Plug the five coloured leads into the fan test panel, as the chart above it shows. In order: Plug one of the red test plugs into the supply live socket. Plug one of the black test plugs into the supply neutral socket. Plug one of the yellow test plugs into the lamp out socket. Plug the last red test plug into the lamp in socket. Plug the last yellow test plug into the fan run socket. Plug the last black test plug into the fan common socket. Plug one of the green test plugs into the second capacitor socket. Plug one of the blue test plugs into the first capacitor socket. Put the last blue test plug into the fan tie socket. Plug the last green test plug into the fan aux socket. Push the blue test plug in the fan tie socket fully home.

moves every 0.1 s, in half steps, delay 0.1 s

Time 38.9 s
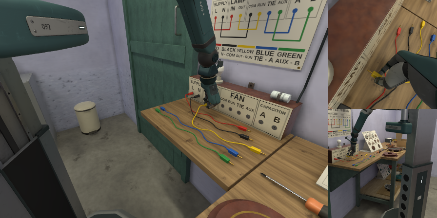C527 R551583420489577563538562431002t516534624i516557626m507545563e500453378

hold
R504500502500498498500
R512500505502492496500t501508498i501492498
R517500507502492496500
R517500509
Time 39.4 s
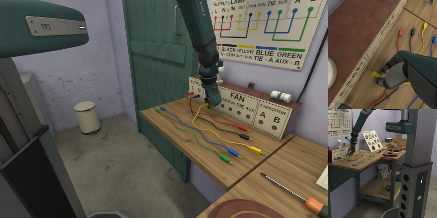C527 R552583421488577563541562433002t516534624i516557626m507545562e500454378

R513498509500498498500
R508498505
R506500503500500500500
R504500502
hold
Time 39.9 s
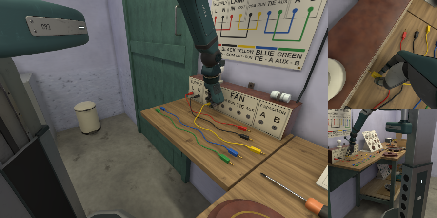C527 R555583422488577563542561433002t516534624i516557626m507545562e500456378

hold
hold
R504498506t501509497i502490496m500500501
R509498509t501514495i503484494
R513500509t502518494i504481492
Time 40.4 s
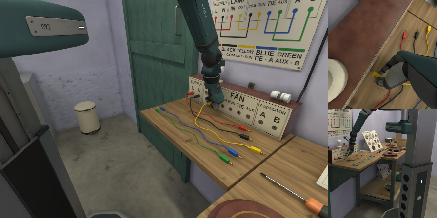C527 R555583423488577563542561433002t516534624i516557626m507545563e500457378

R515500507t502521492i504478490
R511496511t503524491i503474488
R507492515t504527488i502471485
R511494511t506530486i505468483m500500499
R515500507t507532484i507465480
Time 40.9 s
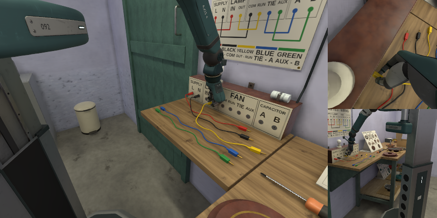C527 R557583424488577563541562433000t514536624i516557626m507545563e500459378

R513496511
R509492515
R510496517
R509500515
R511500511
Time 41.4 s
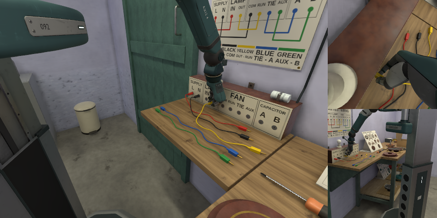C527 R558583425488577563541562433000t513537623i516558626m507545562e500460378

R509498507
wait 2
R507498507
Rt509531485
Rt507524490i505473487
R504498504t502508498i501490497
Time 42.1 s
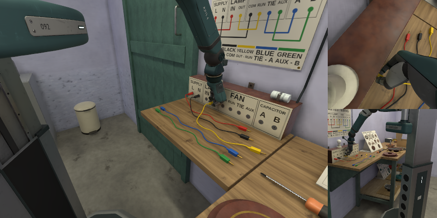C527 R558583425488577563542562433000t513537623i516558626m507545562e500460378

R502500502t500499500i500501500
R500502502t500497500i500503500
R500498500t500496500i499505500
R503486488t501492500i499507499m500499505
R506474473500498498500t502494500m500499504
